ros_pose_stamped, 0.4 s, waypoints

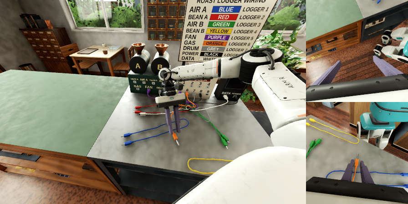R 355 -273 879, -59 16 -79, 26 97 0, 25. L 327 392 1021, 16 -20 -97, -77 -64 0, 128. Base. Head -29 40. Camera 144 -41 1301, 67 -37 -64, -49 -87 0
right_pose: {position: {x: 0.3547, y: -0.2731, z: 0.8786}, orientation: {x: -0.122, y: -0.938, z: -0.044, w: 0.323}}
right_gripper: {position: 0.0249}
left_pose: {position: {x: 0.3272, y: 0.3921, z: 1.0209}, orientation: {x: 0.897, y: -0.421, z: 0.118, w: 0.056}}
left_gripper: {position: 0.1280}
base: {forward: 0.0000, left: 0.0000, turn_left: 0.000}
head: {pan: -0.506, tilt: 0.700}

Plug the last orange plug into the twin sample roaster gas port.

right_pose: {position: {x: 0.3491, y: -0.2715, z: 0.8582}, orientation: {x: -0.124, y: -0.938, z: -0.043, w: 0.322}}
left_pose: {position: {x: 0.3273, y: 0.3922, z: 1.0207}, orientation: {x: 0.897, y: -0.421, z: 0.118, w: 0.056}}
base: {forward: 0.0000, left: -0.0001, turn_left: 0.000}
